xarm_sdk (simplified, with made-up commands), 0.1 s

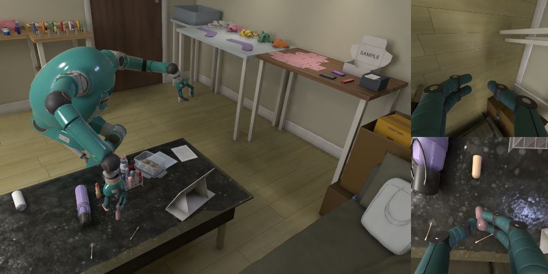R 449 -613 493, 1 1 -100, 59 80 2, 6, tips 0 -10 144, 12 12 146, -12 14 146. L 560 414 575, 47 19 -86, 67 56 48, 27, tips 0 23 145, 12 -21 146, -12 -21 146. Base. Camera 895 -1522 1438, -9 85 -51, 99 14 6
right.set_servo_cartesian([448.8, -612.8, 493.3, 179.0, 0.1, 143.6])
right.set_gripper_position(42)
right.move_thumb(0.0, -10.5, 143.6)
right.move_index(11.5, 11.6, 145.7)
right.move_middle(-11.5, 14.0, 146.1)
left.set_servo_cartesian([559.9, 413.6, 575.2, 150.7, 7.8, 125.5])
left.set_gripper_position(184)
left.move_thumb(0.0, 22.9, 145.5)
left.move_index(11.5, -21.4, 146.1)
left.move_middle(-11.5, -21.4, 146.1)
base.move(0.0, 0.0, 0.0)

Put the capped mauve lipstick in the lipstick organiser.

right.set_servo_cartesian([448.7, -612.8, 496.7, 179.0, 0.0, 143.6])
right.set_gripper_position(0)
right.move_thumb(0.0, 13.4, 130.4)
right.move_index(11.5, -7.7, 136.7)
right.move_middle(-11.5, -6.9, 136.5)
left.set_servo_cartesian([559.9, 413.6, 574.8, 150.7, 7.8, 125.5])
left.set_gripper_position(188)
left.move_thumb(0.0, 23.6, 144.9)
left.move_index(11.5, -21.7, 146.2)
left.move_middle(-11.5, -21.7, 146.2)
base.move(0.1, 0.0, 0.0)
